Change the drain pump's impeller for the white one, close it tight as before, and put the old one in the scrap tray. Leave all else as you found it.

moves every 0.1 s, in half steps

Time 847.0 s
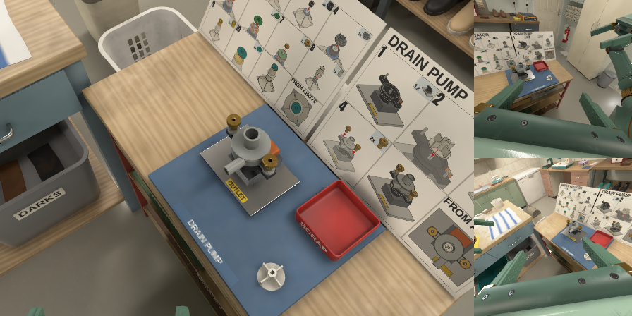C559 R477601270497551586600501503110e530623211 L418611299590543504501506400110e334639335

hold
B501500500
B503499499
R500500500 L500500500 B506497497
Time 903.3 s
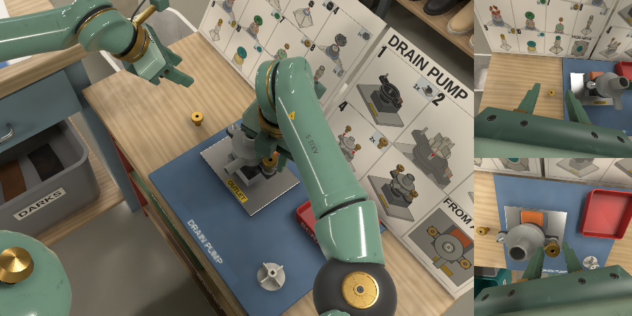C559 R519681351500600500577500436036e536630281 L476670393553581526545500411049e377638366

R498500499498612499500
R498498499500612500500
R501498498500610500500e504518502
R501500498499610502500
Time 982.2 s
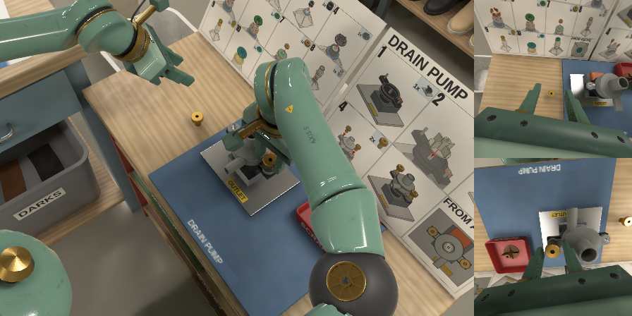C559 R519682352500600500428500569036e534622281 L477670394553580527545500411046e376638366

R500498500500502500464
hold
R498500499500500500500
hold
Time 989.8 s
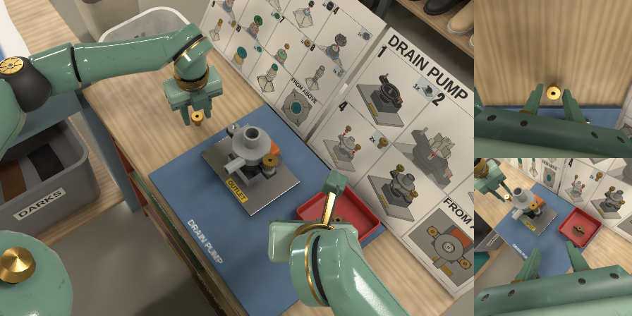C559 R528665316501584554600500499050e569628227 L480707392500600500591500541036e411648367

hold
hold
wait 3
L498476499
L498454499
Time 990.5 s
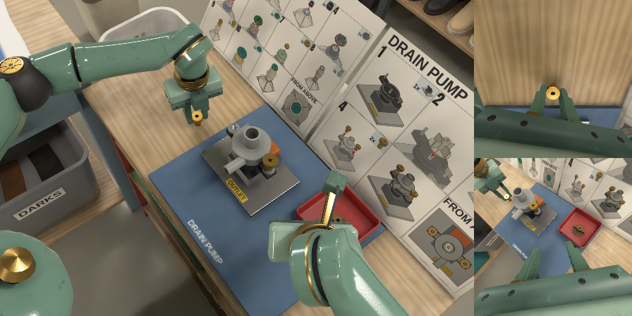C559 R528666316500584554600500499050e569628227 L480705392500600500591500541025e411647367

L499448497
L499460497
L500476500
hold
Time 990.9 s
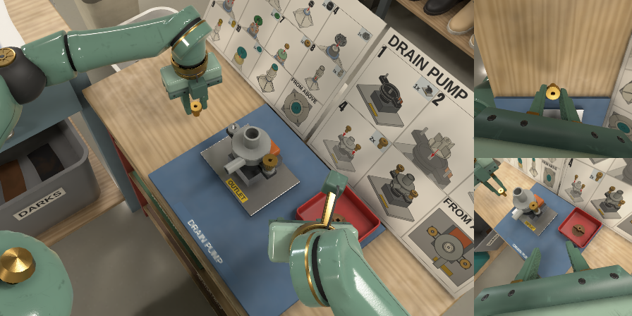C559 R528666316500584554600500499050e569628227 L480697392500600500591500541025e411642367

hold
hold
L506482492500482500500
L515466485500460500500
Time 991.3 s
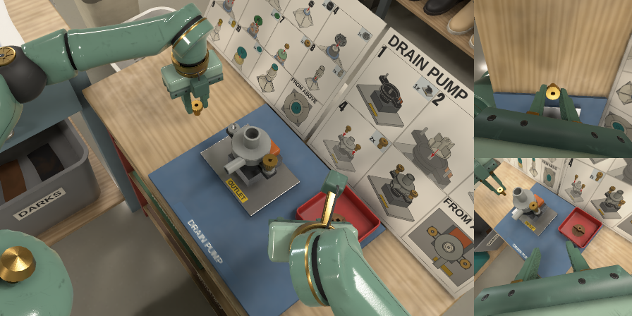C559 R528666316501584554600500499050e569628227 L481695391500600500587500550025e411642367

L523448477500442500500
L527436473499428502500
L531430470499420502500
L532432468499418502500
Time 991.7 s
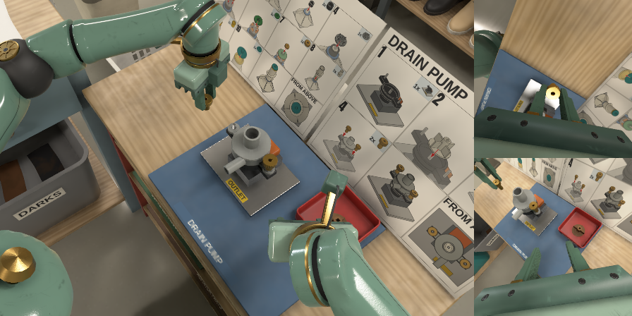C559 R528666316501584554600500499050e569628227 L487682386500600500548500588025e417637366

L535442465498418499500
L541456461498418499500
L545478457499420502500
L548492456499426502500
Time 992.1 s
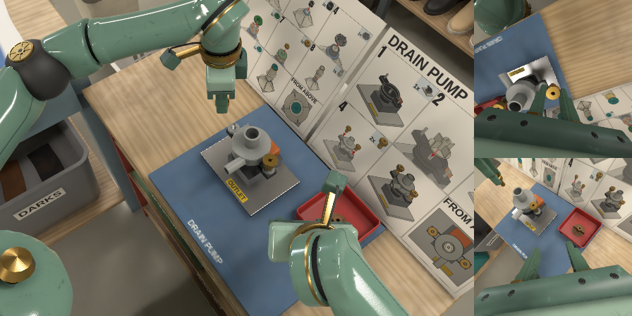C559 R528666316501584554600500499050e569628227 L496674377499600500490500599025e425633363

L540500463500444500500
L525502474500464500500
L512502488500482500500
hold
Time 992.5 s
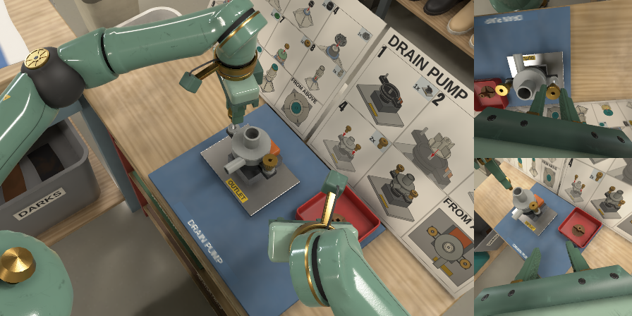C559 R528666316501584554600500499050e569628227 L501675373499600500467500594025e431635360

hold
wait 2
L496506498
L495514498
L496518498
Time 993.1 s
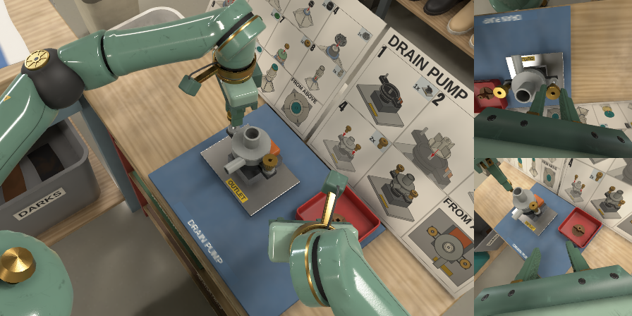C559 R528666316500584554600500499050e569628227 L501677373500600500467500594025e431636361

L498516499
L498514499
L498512499
L498506499
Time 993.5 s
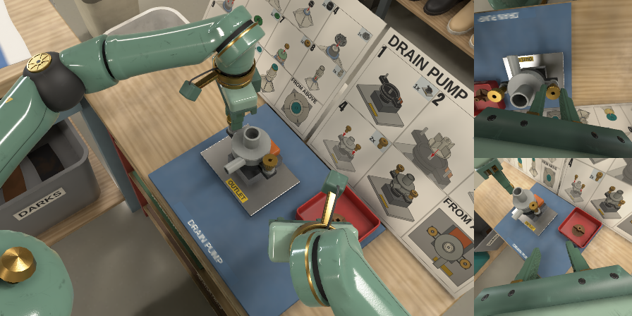C559 R528666316500584554600500499050e569628227 L501680373500600500467500594025e430638361

hold
hold
L498504499
L498506499
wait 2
L498506499500544500500
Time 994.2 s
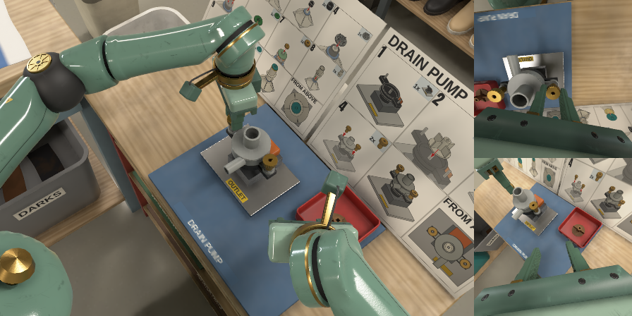C559 R528666316500584554600500499050e569628227 L501680373500600500471500596025e430638361

L498506499501590498500
L498506499501610498500
L498506499500612500500
L498506499500610500500
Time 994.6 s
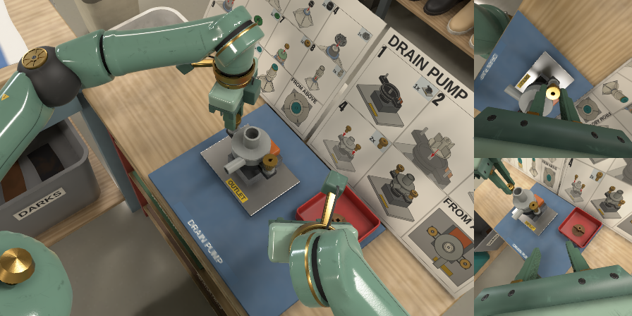C559 R528666316500584554600500499050e569628227 L501680373500600500548500588025e429635361

L498504499503612499500
L500504500503612499500
L500504500501612498500
L501504498501612498500
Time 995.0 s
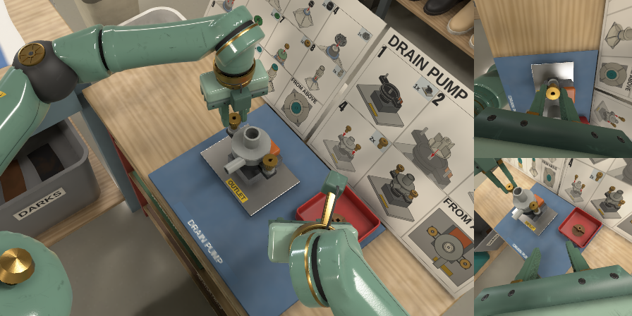C559 R528665316501584554600500499050e569628227 L501680373500600499597500525025e429632361

L501504498503612499500
L501504498503612499500
L501504498501612498500
L501504498501612498500
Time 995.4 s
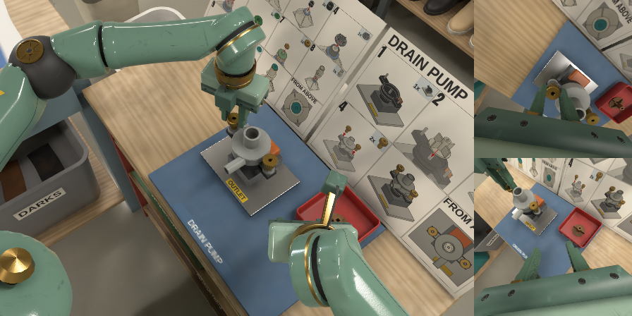C559 R528665316501584554600500499050e569628227 L501680373499600500584501446025e430629360

L501502498502612496500
L501502498502610496500
L501502498501612498500
L501502498501612498500
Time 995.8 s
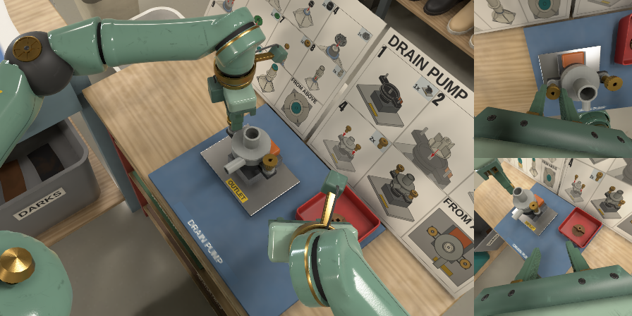C559 R528665316501584554600500499050e569628227 L501680373500600500517500402025e429626360

L502502496501612498500
L502502496501612498500
L502502496501612498500
L502502496501612498500
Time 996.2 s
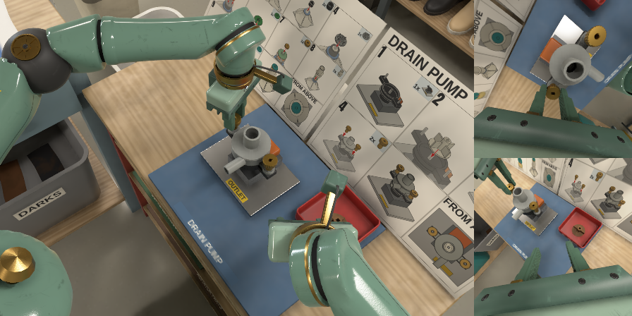C559 R528665316501584554600500499050e569628227 L501680373499600500440500420025e429624359

L502502496501612498500
L502500496502612496500
L502500496502612496500
L502500496501612498500
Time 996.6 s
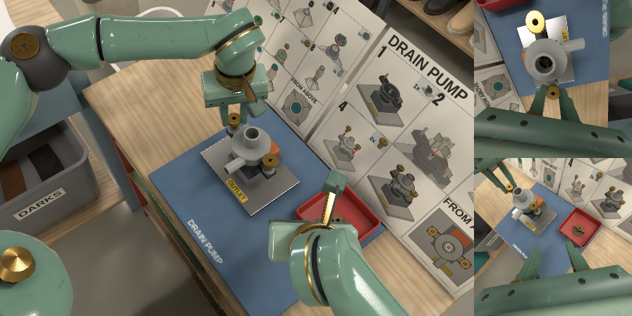C559 R528666316501584554600500499050e569628227 L501680373499600500401499490025e429623359

L502500496501606498500
L502500496501566498500
L502500496501524498500
hold
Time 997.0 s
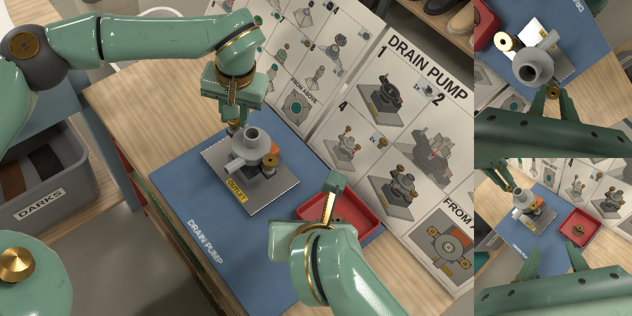C559 R528665316501584554600500499050e569628227 L501680373499600500404499529025e430622358

hold
L502500496499502497514
L502500496499502497511
hold
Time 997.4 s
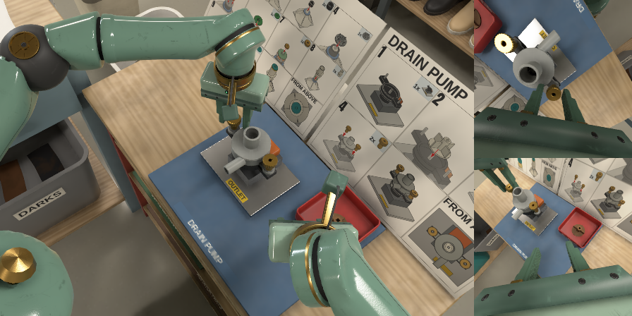C559 R528666316501584554600500499050e569628227 L501681373500600500404500530036e429622359

hold
L500498500500476500500
L500498500500432500500e497508503
L498500499499400502500
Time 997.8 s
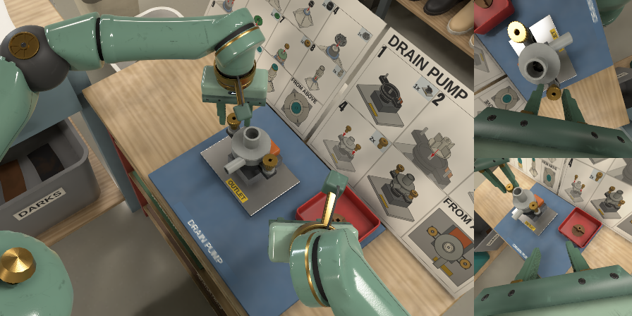C559 R528665316501584554600500499050e569628227 L501680373500600500400500497036e429623359

L498500499499390502500
L498498499500390500500
L498498499500390500500
L498498499497388501500
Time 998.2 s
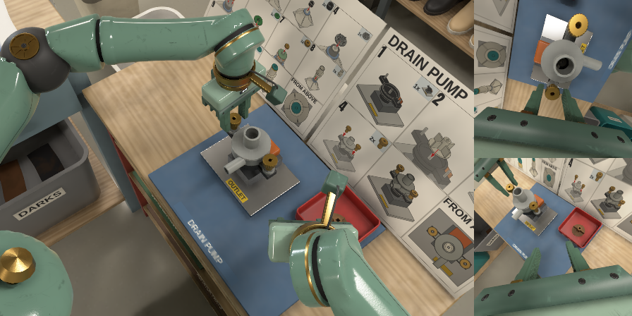C559 R528665316501584554600500499050e569628227 L501680373500600500434500425036e429624359

L500498500497388501500
L500500500499390502500e499512502
L498500499500390500500
L498500499500390500500
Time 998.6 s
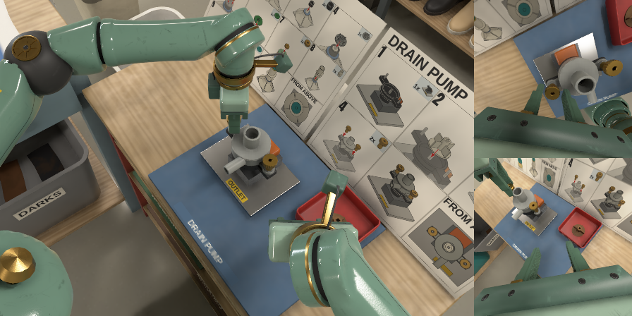C559 R528665316500584554600500499050e569628227 L501680373500600500511500401036e429626360

L498498499499390502500
L498498499499388502500
L498498499499390502500
L498500499500390500500e500518504
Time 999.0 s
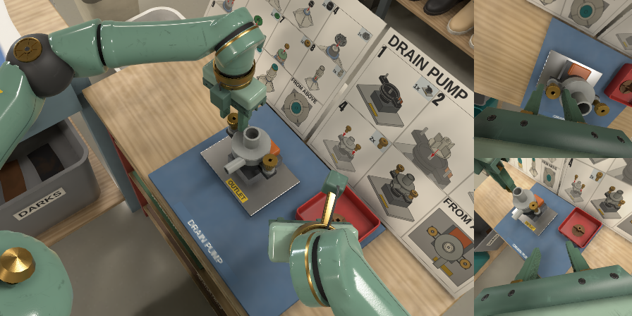C559 R528665316501584554600500499050e569628227 L501680373500600500581500441036e429628360

L500500500500390500500
L500500500499390502500
L498498499497390501500
L498498499500390500500
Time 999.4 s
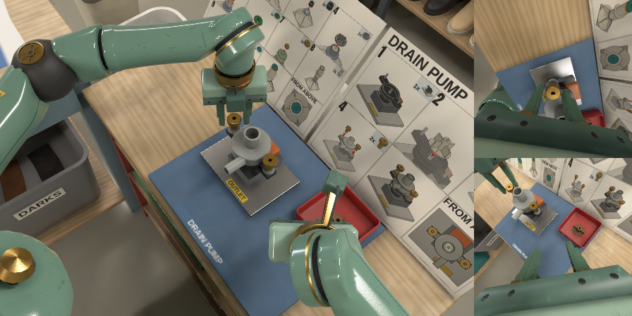C559 R528666316500584554600500499050e569628227 L501680373500600500598500519036e429631361

L498498499499390502500
L499500497499390502500
L499500497499390502500
L498500499500388500500
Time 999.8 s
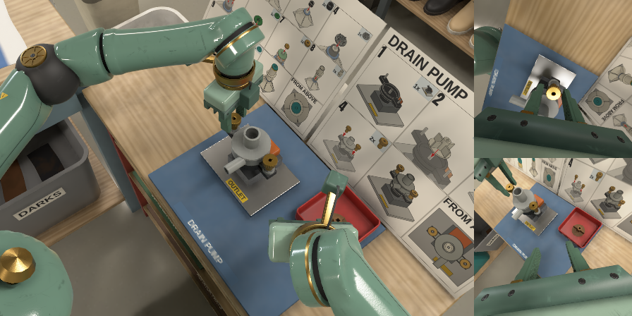C559 R528666316500584554600500499050e569628227 L501680373500600500552500585036e429634361

L499498502500388500500
L498498499497390501500
L498498499497390501500e504522500
L498500499499414502500
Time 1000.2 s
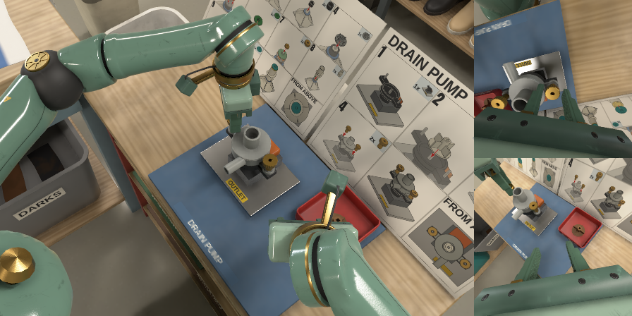C559 R528665316501584554600500499050e569628227 L501680373500600500474500597036e430637361

L498500499500458500500
hold
hold
L500498500500502500464
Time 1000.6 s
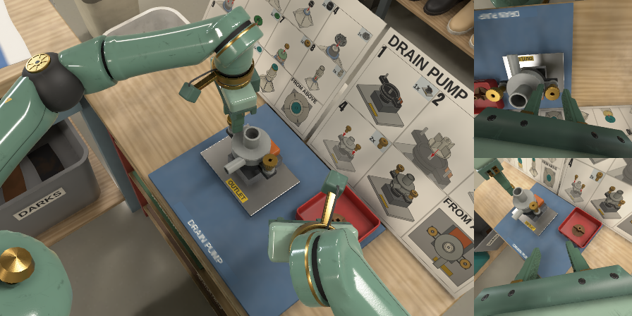C559 R528666316501584554600500499050e569628227 L500680373500600500465500593036e430639361

hold
hold
hold
L500498500500524500500
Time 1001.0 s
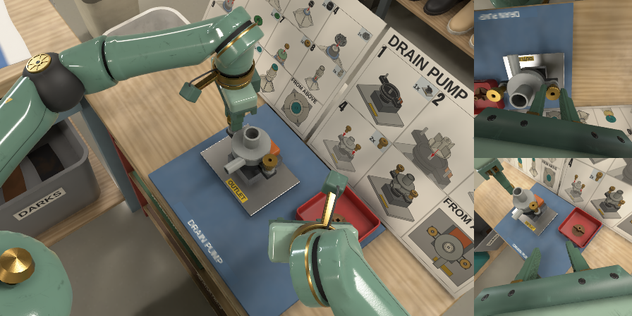C559 R528665316501584554600500499050e569628227 L501680373500600500467500594025e430639361

L500498500501568498500
L500498500501600498500
L500498500503610499500
L500498500503610499500
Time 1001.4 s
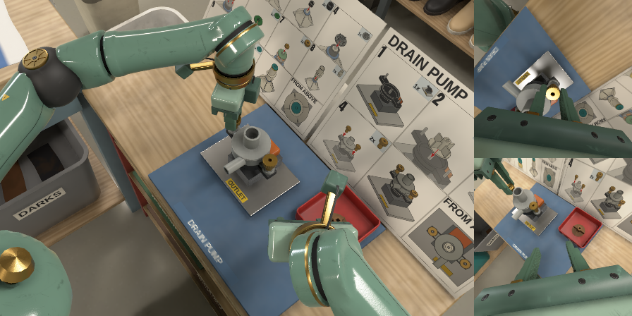C559 R528666316501584554600500499050e569628227 L501680373500600500537501593025e429635361

L498498499501610498500
L499498497501612498500
L499498497503612497500
L499498497503610497500
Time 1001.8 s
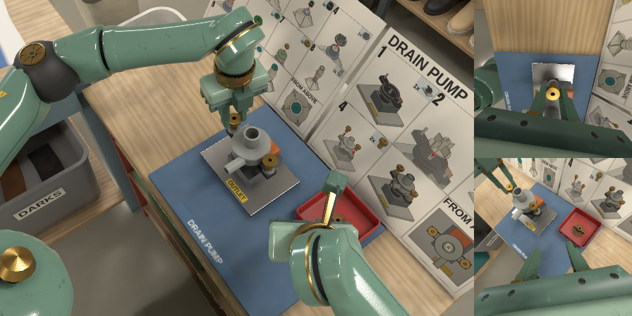C559 R528666316500584554600500499050e569628227 L501680373500600500594500535025e429632361

L499498497501610498500
L499498497501610498500
L499498497501610498500
L497498497501612498500
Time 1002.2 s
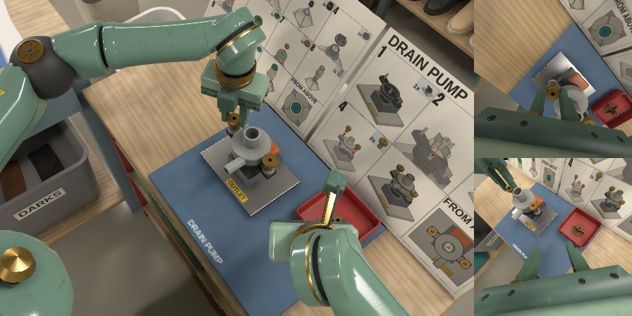C559 R528666316500584554600500499050e569628227 L501680373499600500589501455025e429629360

L497498497501612498500
L497498497501610498500
L497498497501610498500
L497498497501610498500
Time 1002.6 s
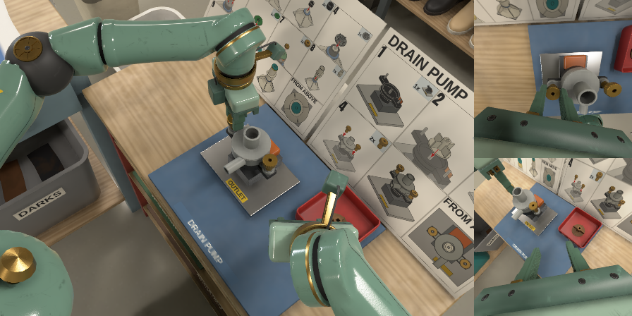C559 R528666316500584554600500499050e569628227 L501681373500600500527500404025e429626360

L496498498501610498500
L496498498501610498500
L496498498501610498500
L496498498501612498500
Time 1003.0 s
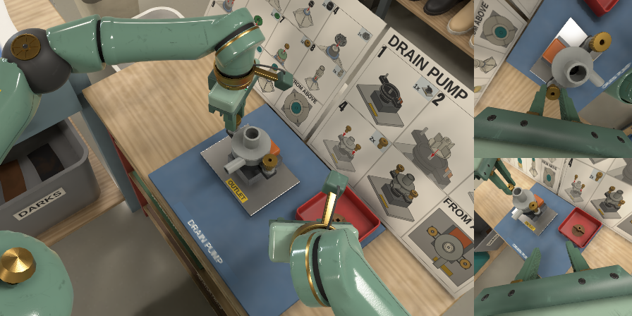C559 R528666316500584554600500499050e569628227 L501681373500600500448500415025e429625359

L496498498503610499500
L498498499503610499500
L497496501503612499500
L497496501503610499500
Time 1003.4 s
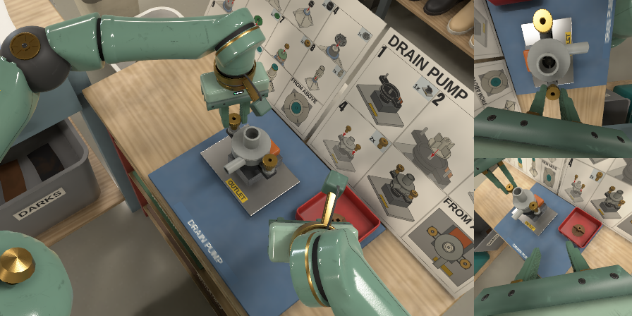C559 R528666316500584554600500499050e569628227 L501681373499600499402499481025e429623359

L497496501503610497500
L499496502502586496500
L500496500501542498500
L500496500501512498500
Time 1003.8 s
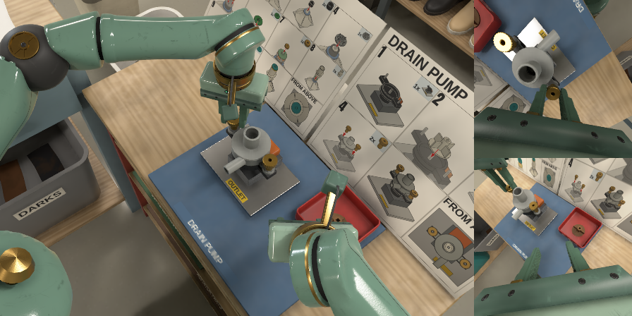C559 R528665316500584554600500499050e569628227 L500681373499600500404499529025e429622358

hold
hold
L500496500501500498515
L500496500501500498511
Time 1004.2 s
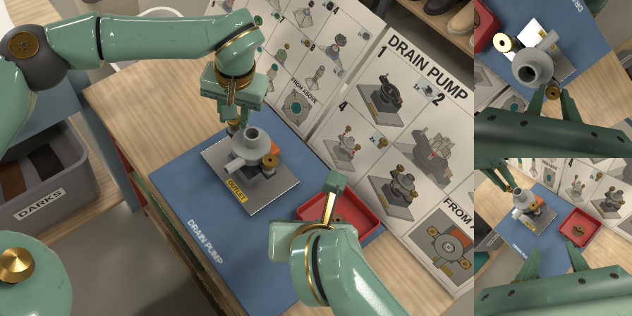C559 R528665316500584554600500499050e569628227 L501680373500600500405500530040e429622359

hold
hold
L498500499500474500500
L498500499500430500500e500510504
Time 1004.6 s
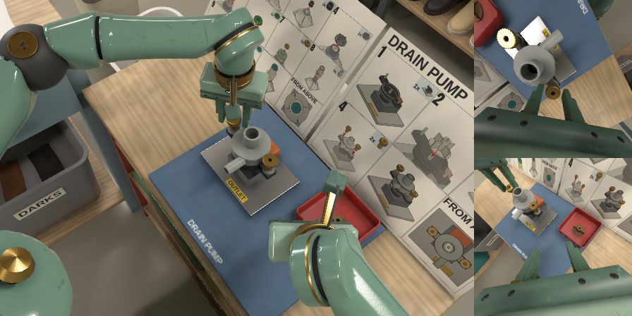C559 R528666316500584554600500499050e569628227 L501680373500600500401500516036e429622359

L498500499500400500500
L498500499497392501500
L498498499497390501500
L500498500500390500500
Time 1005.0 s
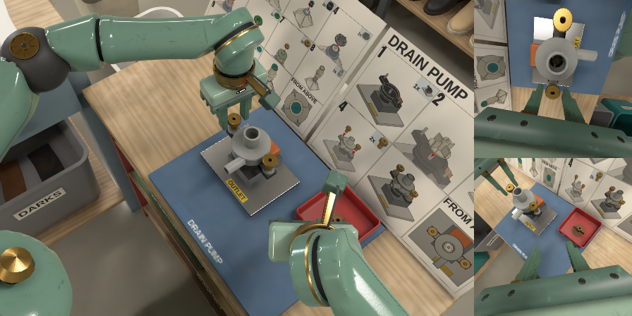C559 R528666316500584554600500499050e569628227 L501680373500600500420500440036e429624359

L499500497500388500500
L499500497497388501500
L498500499497390501500
L500498500499390502500
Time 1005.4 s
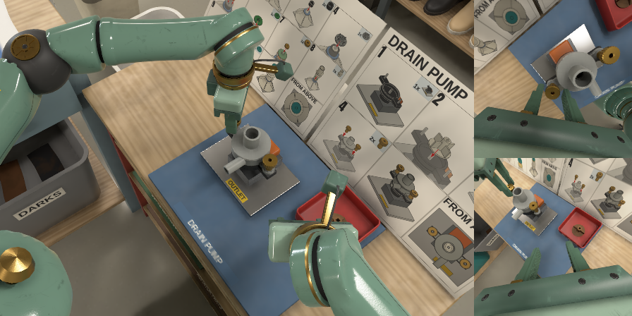C559 R528666316500584554600500499050e569628227 L501681373500600499491499400036e429625360

L498498499499390502500
L498498499500390500500e498516505
L498498499500390500500
L498500499499390502500
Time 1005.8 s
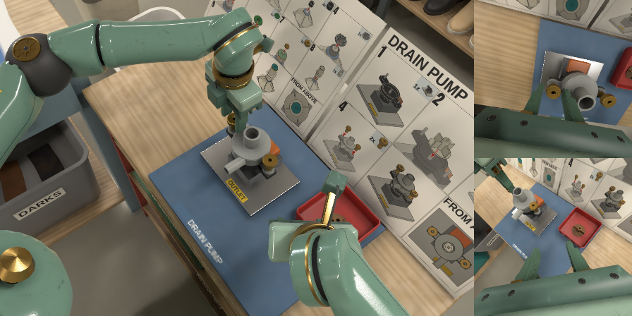C559 R528666316500584554600500499050e569628227 L500680373500600500567500426036e428628361

L501500498499390502500
L499500497499390502500
L498498499499390502500
L498498499500388500500
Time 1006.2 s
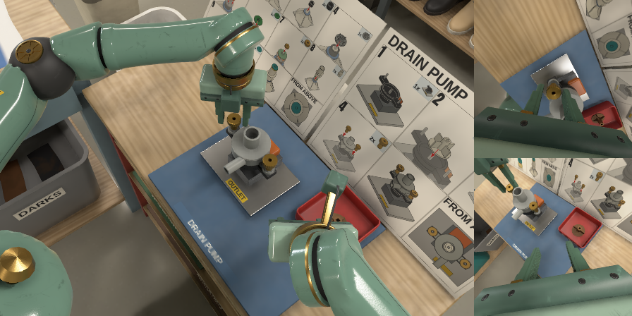C559 R528666316501584554600500499050e569628227 L500680373500600500600500499036e429630361

L498500499500388500500
L498500499499390502500
L500498500497390501500
L501498498497390501500
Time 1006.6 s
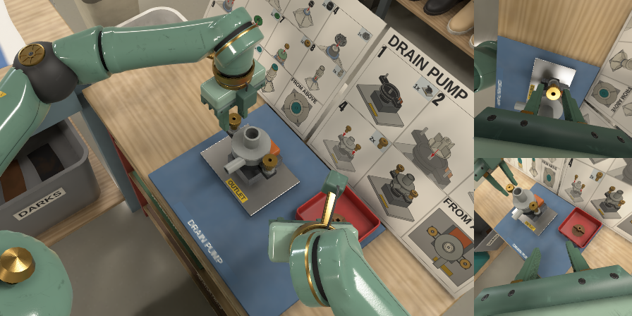C559 R528666316500584554600500499050e569628227 L501680373500600500568500573036e429633361

L499500497499390502500e502522501
L498500499499390502500
L498500499499390502500
L498498499500390500500
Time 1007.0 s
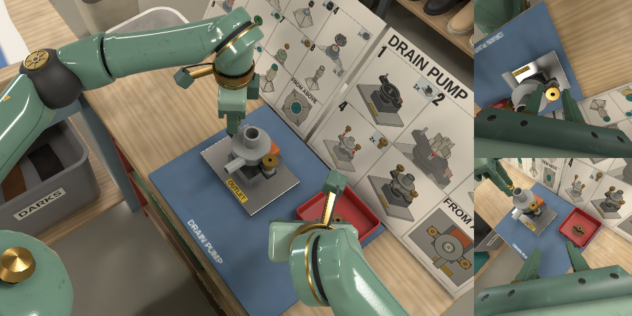C559 R528666316500584554600500499050e569628227 L501680373500600500493500600036e429637361

L499500497500414500500
L498498499500458500500
hold
hold
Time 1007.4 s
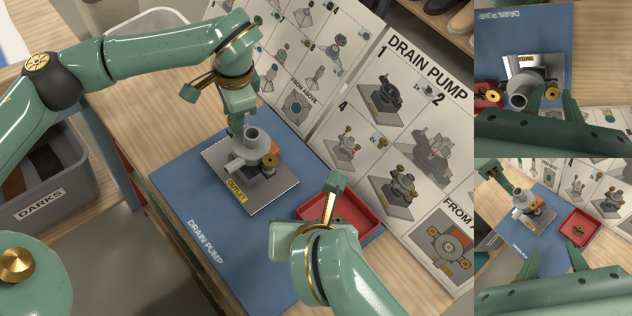C559 R528666316500584554600500499050e569628227 L500680373500600500464500593036e429638361

L498500499500500500464
hold
hold
L500500500
L500500500500526500500
